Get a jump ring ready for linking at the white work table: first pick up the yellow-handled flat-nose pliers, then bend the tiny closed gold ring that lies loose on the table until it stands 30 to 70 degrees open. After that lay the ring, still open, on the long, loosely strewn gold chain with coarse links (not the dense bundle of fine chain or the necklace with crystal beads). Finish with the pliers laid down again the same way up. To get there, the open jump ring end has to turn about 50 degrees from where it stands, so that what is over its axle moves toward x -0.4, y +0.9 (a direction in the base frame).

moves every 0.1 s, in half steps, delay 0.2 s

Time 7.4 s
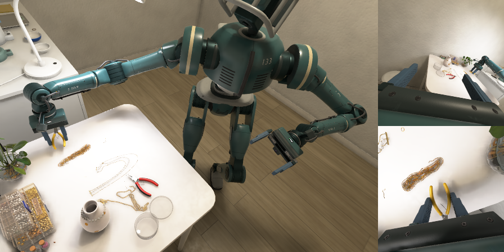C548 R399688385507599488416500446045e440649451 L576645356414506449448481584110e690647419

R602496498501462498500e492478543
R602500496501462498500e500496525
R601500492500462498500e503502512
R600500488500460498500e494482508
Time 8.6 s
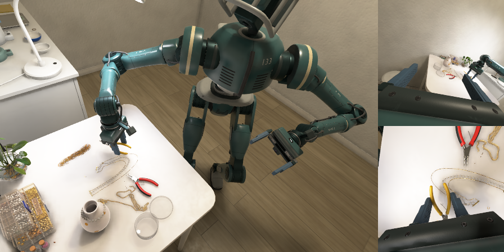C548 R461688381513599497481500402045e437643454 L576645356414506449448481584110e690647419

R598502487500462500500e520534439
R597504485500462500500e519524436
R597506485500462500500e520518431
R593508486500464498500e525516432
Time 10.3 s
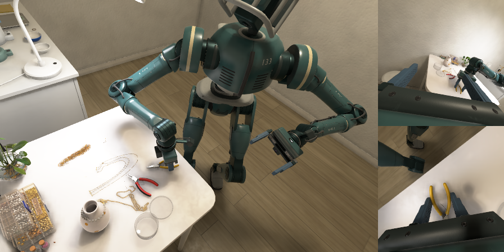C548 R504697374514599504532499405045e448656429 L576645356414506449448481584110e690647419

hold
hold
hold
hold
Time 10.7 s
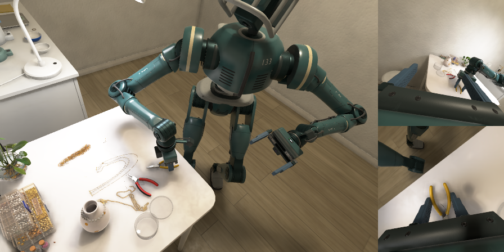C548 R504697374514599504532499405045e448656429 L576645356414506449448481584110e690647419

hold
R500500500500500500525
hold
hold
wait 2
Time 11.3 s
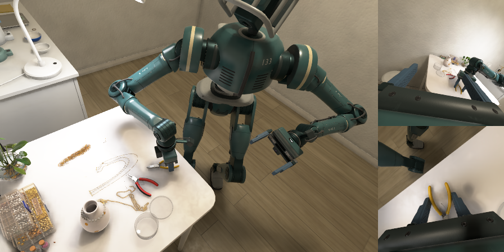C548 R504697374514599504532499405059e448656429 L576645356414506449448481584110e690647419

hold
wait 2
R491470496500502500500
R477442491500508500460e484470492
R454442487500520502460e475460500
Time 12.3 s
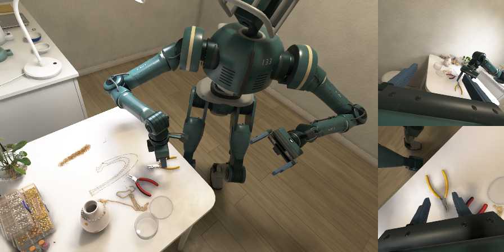C548 R494686371512599502516500401044e443648430 L575646356414507449448482584102e688648417

R418500475501538504500 L410546528506510474500
R418500475501538504500 L407548531507512471500
R418500475501538504500 L409548530507512471500e413536431
R418500477501538504500 L411548530506510472500e404536437
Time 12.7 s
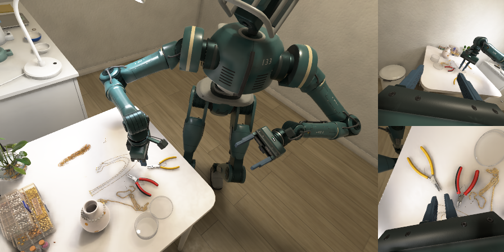C548 R477686366511599500488501401017e440644434 L558654361414524455452487587082e675655402

R418500477501538504500 L411548530506510472500e399528440
R418500477499538502500 L409548530506512472500e393516442
R418500477499536502500 L409548530506512472500e391508448
R420502476501536504500 L411548530506510472500e389502457
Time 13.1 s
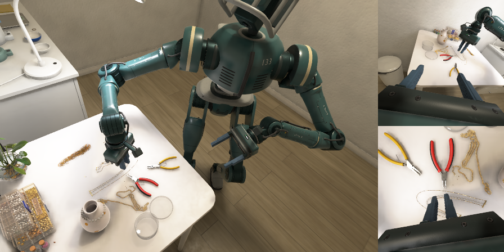C548 R459686360509600498461502408017e439641435 L539665367417543463457493590082e654661389

R420502474501538504500 L412548528507510471500e386496464
R418506477501538504500 L413550525507512471500e386492472
R421512478501536504500 L416554518506512472500
R436526483501526504500 L428552509503508479500
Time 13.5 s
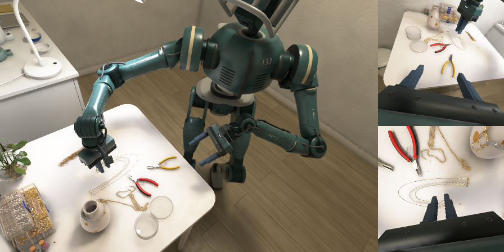C548 R442686355506600497438501421017e439641431 L520675373425560472463498593082e631661382

R456538488500516502500 L444546499503504487500
R476528494499508502500 L470528497
L489510497
hold
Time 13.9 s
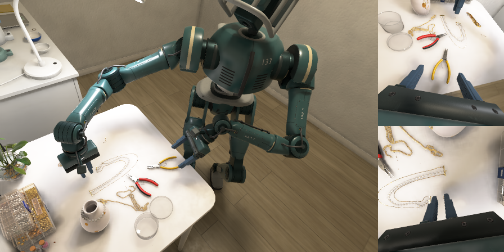C548 R430692352504600497426501433017e441642428 L506685375433571477468500595082e616660381

R502500500500500500500
R500500500
hold
hold
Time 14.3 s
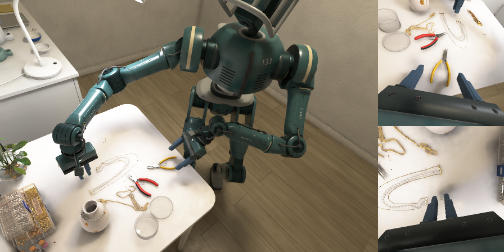C548 R430692352504600496425500434017e441642428 L505686375433571477468500595082e616660381

hold
L490508500500502500492
L480518501
L475526500500504500500
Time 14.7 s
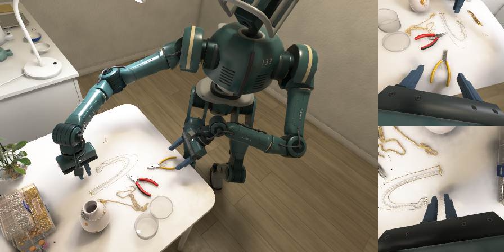C548 R430692352504600496425500434017e441642428 L505686375433571478468500595080e616660381

L479528499
L487526499500502500500
L494522499500502500500
L498512500
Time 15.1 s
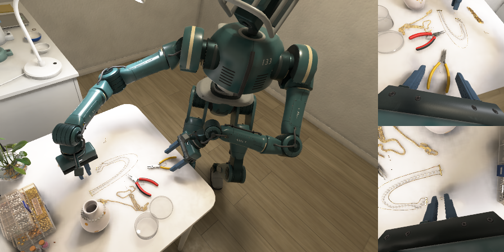C548 R430692352504600496425500434017e441642428 L501692375433571479470500595074e612661382

hold
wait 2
L500502500
L500506500
L500510500
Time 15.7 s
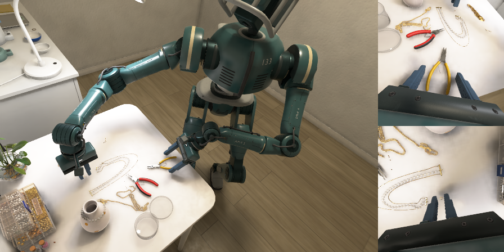C548 R430692352504600496425500434017e441642428 L500693375432571479471500596074e612661382

L500510500
L500510500
L500512500
L500500500
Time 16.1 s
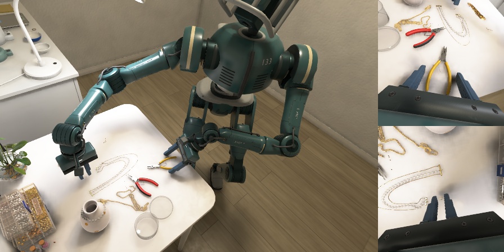C548 R430692352504600496425500434017e441642428 L500695375432571479471500596074e613662383

hold
hold
hold
hold
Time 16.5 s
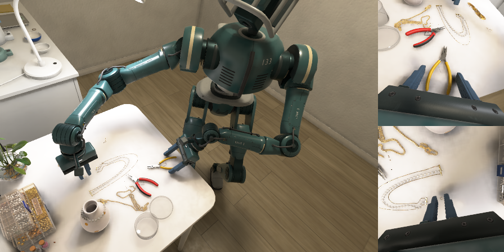C548 R430692352504600496425500434017e441642428 L500695375432571479471500596074e613662383

hold
L500500500500500500460
L500500498500500500460
L500500498500500500460
L500500500500500500466
hold
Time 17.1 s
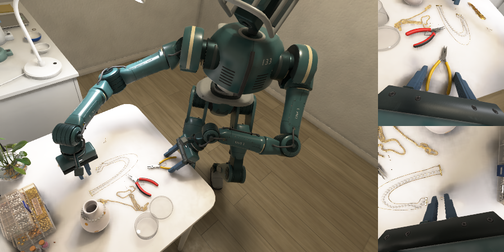C548 R430692352504600496425500434017e441642428 L500695375432571479471500596055e612662383

hold
hold
hold
R499508502
R499516502
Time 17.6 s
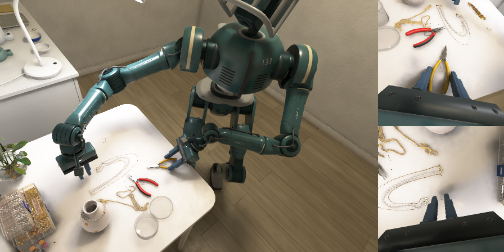C548 R430692352504600496425500434017e441642428 L500695375432571479471500596045e613662383

R499522502
R500520502
R500512502
hold
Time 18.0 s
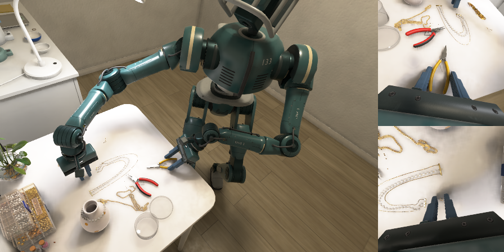C548 R430696352504600496425500434017e441643429 L500695375432571479471500596045e613662383

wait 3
R500502500
R500504500
R501506498
R501506498
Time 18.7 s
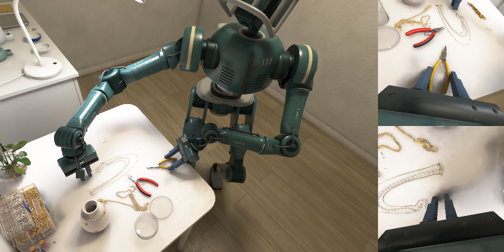C548 R430697352504600496425500434017e441644429 L500695375432571479471500596045e613662383

R501506498
hold
R500500500
hold
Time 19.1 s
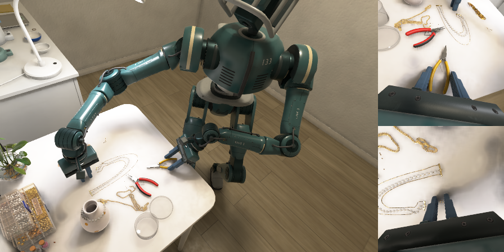C548 R430697352504600496425500434017e442644428 L500695375432571479471500596045e613662383

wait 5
R502500501
hold
hold
R500502500
R500506500
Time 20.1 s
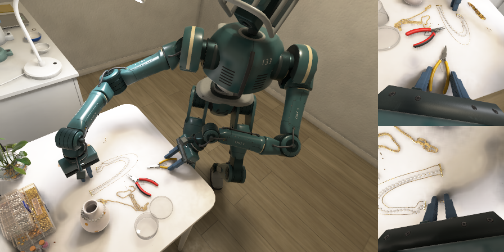C548 R430697352504600496425500434017e441644429 L500695375432571479471500596045e613662383

hold
hold
R500506500500500502500
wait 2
R498506500500500500493
hold
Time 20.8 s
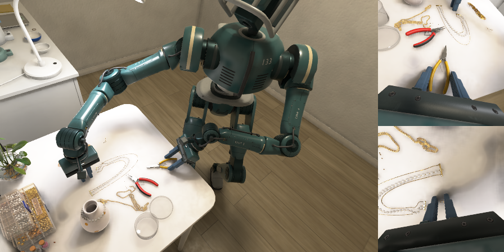C548 R430698352503600496425499434017e441644429 L500695375432571479471500596045e613662383

R498506500500500500493
R498506499498500500496
hold
hold
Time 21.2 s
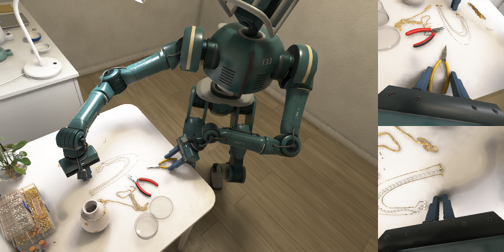C548 R430698352503600496425500434009e441644429 L500695375432571479471500596045e612662383

R500506500500500500497
hold
hold
hold
R500500500
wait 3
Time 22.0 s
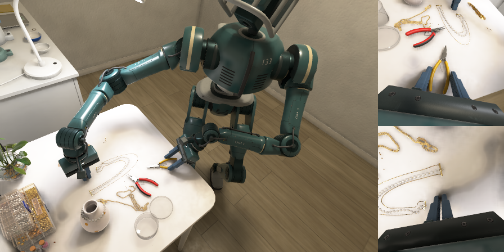C548 R430698352503600495425499434006e441644429 L500695375432571479471500596045e613662383

R500500500500500500507
hold
hold
hold
hold
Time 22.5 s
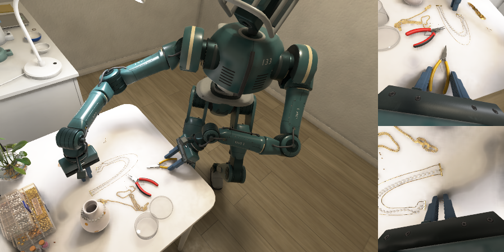C548 R430697352503600495425499434013e441644429 L500695375432571479471500596045e613662383

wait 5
R500502500
R500506500
hold
hold
R500506500500500500494
hold
hold
R500506498500500500497
hold
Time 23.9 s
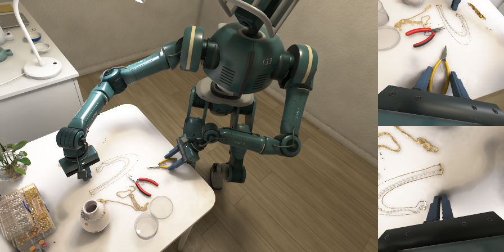C548 R430698352503600495425499434007e441644429 L500695375432571479471500596045e613662383

R500506500
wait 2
R504488501500490500500 L500492500
R509470502500478500500 L500484500
R513462503500456500500 L500478500
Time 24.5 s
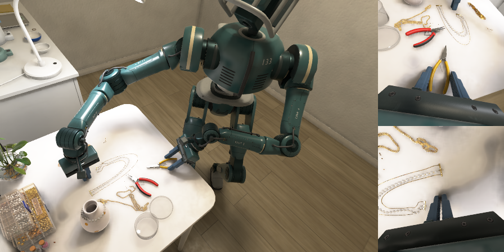C548 R430697352503600496425499434006e441644429 L500695375433571479471500596045e612661383

R520472505500434500500 L500478500500502500500
R525484508500422502500 L500478500500504500500
R527488508500420502500 L500478500500504500500
R529494509500420500500 L500476500
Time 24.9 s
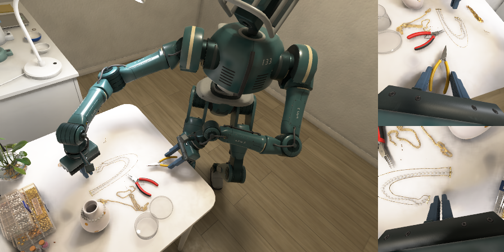C548 R433691353504600497454499411006e440641430 L500691375432571480472500596045e612659381

R531498509500420500500 L500478500500502500500
R529500509500420500500 L503482497500504500500
R529500509500420500500 L509490494
R529498509500422500500 L509504496500504500500
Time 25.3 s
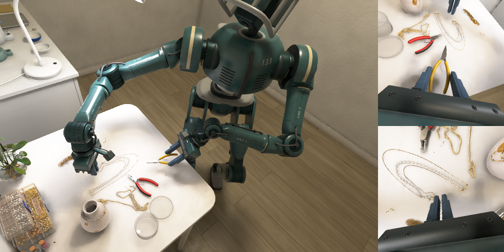C548 R440690355504600499511499401006e439639431 L500686375432571481474500596045e613657379

R531500509500420500500 L506516499
R531500509500422500500 L502522500500502500500
R529500509500422500500 L500524500500502502500e504500499
R529498509498420500500 L500524500500504500500e505492495
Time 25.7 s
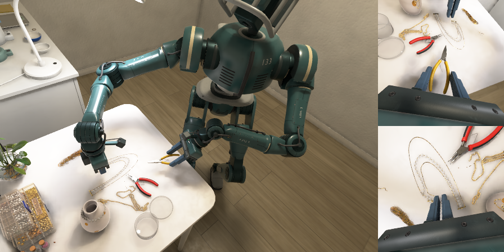C548 R446690357503600501564499423006e438639432 L502687374432571483476500597045e614657379

R529498509498420500500 L500522500e503492495
R529500509500420500500 L500518500e501498498
R529500507500420498500 L500516500
R531500507500422498500 L500512500
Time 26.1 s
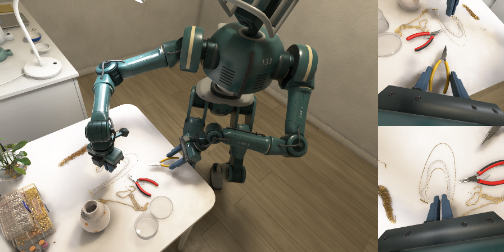C548 R452690359501600502596499470006e438638433 L502692374431571484478500598045e615656378

R531500509500422498500 L500510502
R531500509500420498500 L500508500
R529500507500420498500
R529500507498420500500 L500500500
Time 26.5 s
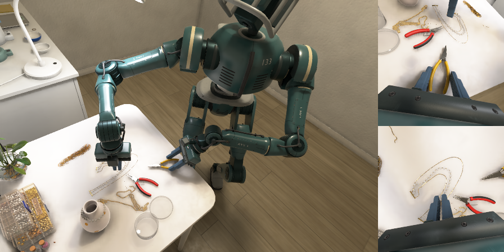C548 R458690361501600502596499527006e438637433 L502695374431571484478500598045e615657379

R531498507498420499500
R531498509500420498500
R529500509500420498500
R529502509500420498500
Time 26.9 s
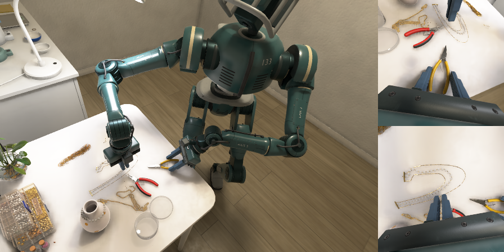C548 R465689363500600501565499576006e438637433 L502695374431571484478500598045e615657379

R529502507500422498500
R531504507501422498500
R532506507500424500500
R535510510500446500500
